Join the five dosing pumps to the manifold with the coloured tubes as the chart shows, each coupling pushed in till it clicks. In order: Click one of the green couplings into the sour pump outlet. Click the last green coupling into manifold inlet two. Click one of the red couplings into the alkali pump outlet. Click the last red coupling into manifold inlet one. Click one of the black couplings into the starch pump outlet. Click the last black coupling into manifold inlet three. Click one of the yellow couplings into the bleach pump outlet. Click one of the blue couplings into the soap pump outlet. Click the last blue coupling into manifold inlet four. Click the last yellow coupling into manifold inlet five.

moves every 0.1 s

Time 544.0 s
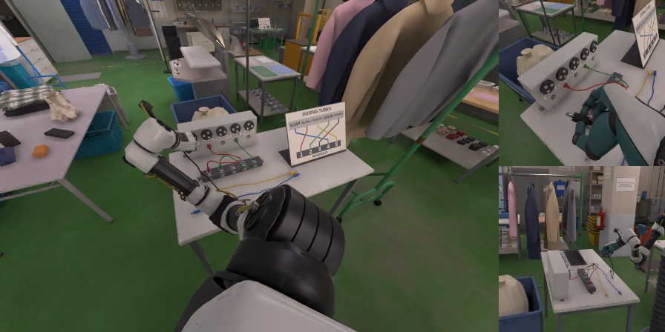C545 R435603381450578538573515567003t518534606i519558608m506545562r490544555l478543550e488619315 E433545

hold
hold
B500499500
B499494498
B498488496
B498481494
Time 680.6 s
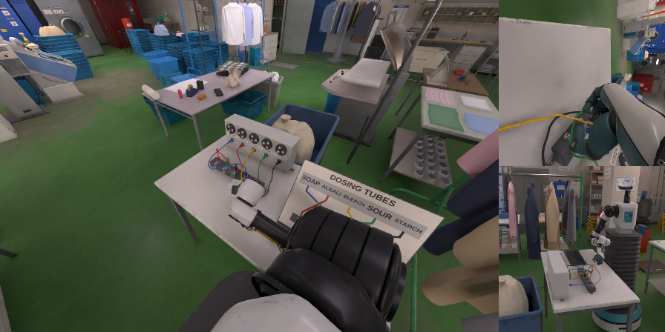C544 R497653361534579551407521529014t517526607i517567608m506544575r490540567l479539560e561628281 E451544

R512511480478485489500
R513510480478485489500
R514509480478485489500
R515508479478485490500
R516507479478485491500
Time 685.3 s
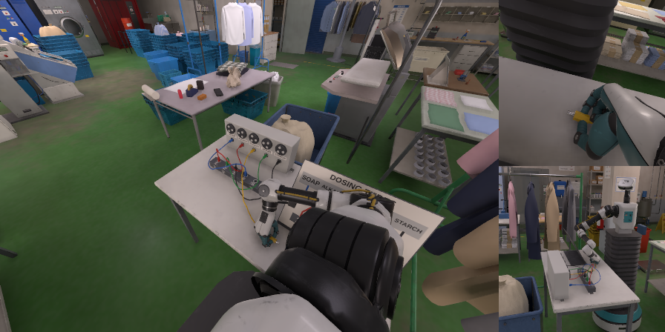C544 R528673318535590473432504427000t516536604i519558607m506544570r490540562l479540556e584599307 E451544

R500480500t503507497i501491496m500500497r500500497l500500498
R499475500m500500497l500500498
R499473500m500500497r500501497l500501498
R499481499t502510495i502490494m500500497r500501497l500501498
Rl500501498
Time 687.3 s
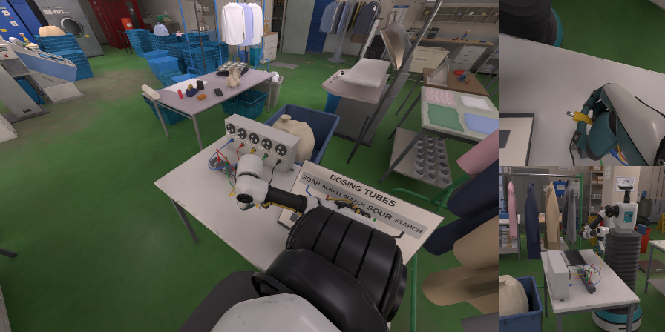C544 R511640344552577538424562479001t517535605i519557606m506545563r490543556l478542551e572612306 E451544

R492493531523511508500
R494494531524510509500
R495494532524510509500
R496494532524510509500
R498496534524510509500
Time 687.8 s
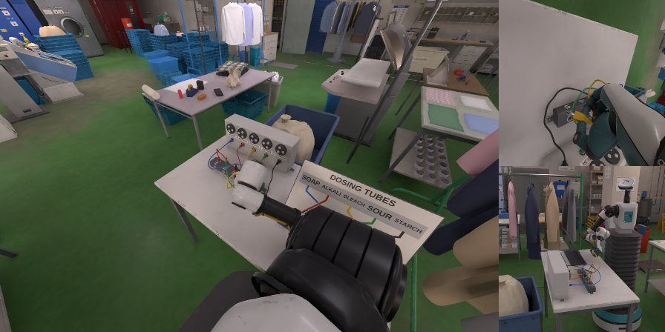C544 R509636362550565557414548520001t517535605i519557606m506545563r490543556l478542551e567620296 E451544

R500499536524510509500
R502502538524511509500
R504506539524511509500
R507513540524511509500
R510519540523510508500
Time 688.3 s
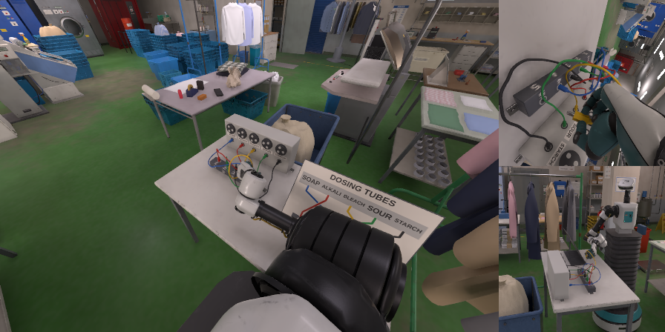C544 R511637383554547569417517553001t517535605i519557606m506545563r490543556l478542551e566623290 E451544

R509524533518506506500
R507526525513503504500
R504526514508501502500
R502522505
R500512501t504519490i504482489
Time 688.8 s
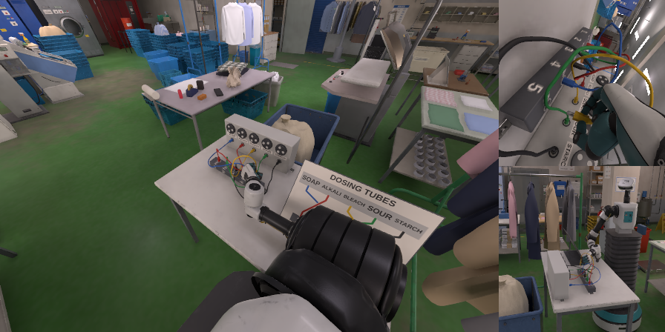C544 R515649394557536574421500561001t517535605i519557607m506545563r490543556l478542551e563625289 E451544

R500503500500499500500t503515493i503486492m500501499l500501499
Rt503510495i502490494m500501498r499501499
Rt503508496i502491495m500500499
hold
Rm500500501l501499501
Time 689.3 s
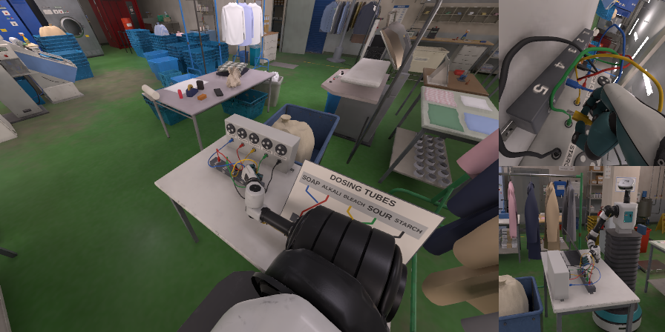C544 R515650394556536575420499560002t519534606i519557607m506545561r489544555l478543550e563625289 E451544

hold
hold
hold
hold
hold
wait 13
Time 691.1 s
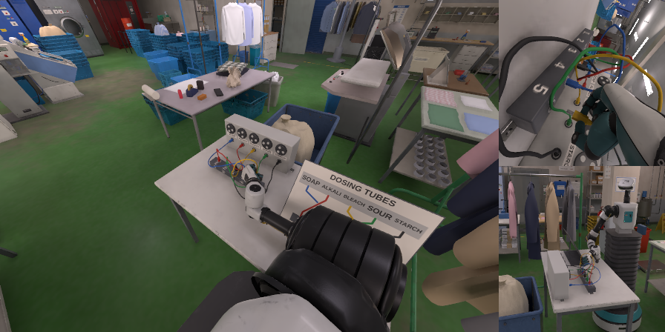C544 R515650394556536575420499560002t519534606i519557607m506546562r489544555l478542550e563625289 E451544

Rt500509496r500500501
hold
hold
hold
hold
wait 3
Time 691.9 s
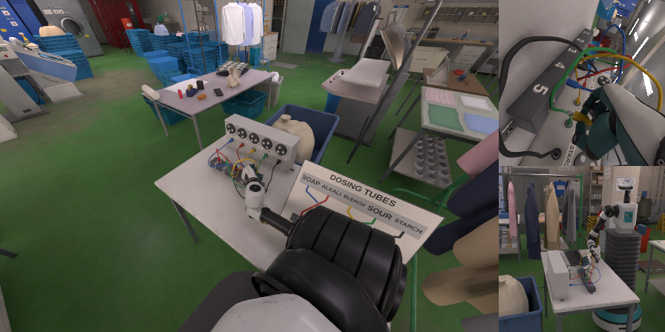C544 R515650394556536575420499560002t518534606i519557607m506546562r490544556l478542551e563625289 E451544

hold
hold
hold
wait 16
R493504502
R489510505
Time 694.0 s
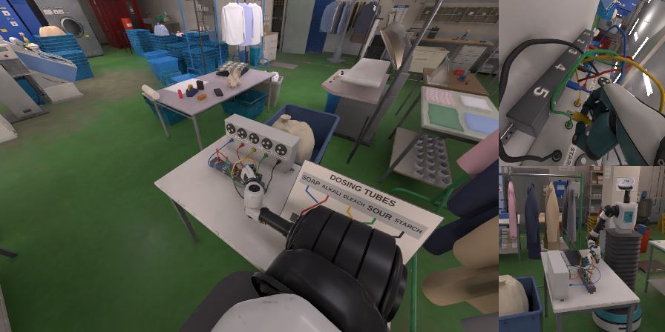C544 R513652395556536574420499560002t518534606i519557607m506546562r490544556l478542551e561626289 E451544

R491514504
R498513501
R506508494
R513502489
R517499487
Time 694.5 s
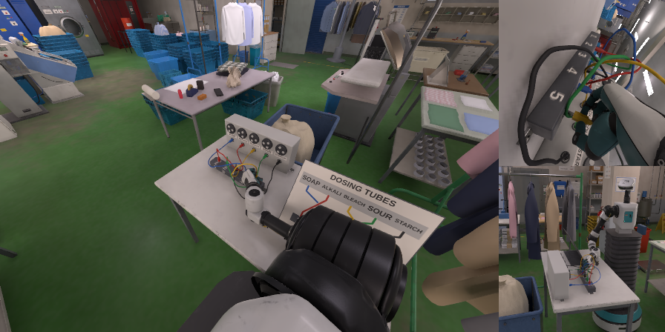C544 R516657393556536575420500560002t518534606i519557607m506546562r490544556l478542551e561627287 E451544

R517498487
R516498487
R513499489
R502498497
R491498506t503512494i502489493
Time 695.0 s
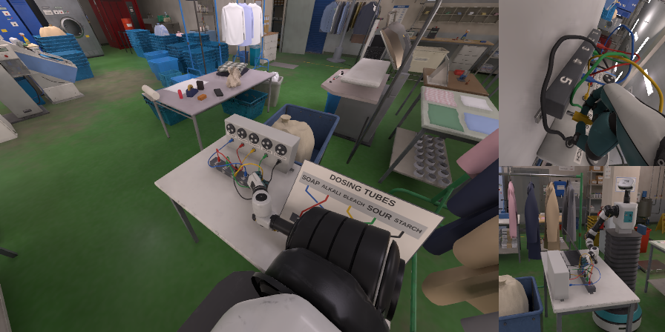C544 R521656389556536575420499560002t518534606i519557607m506546562r490544556l478542551e570623285 E451544

R483496512t502511495i501489494r500500499
R483495512t502509496i500491495
R487491508
R492489504
R496491501
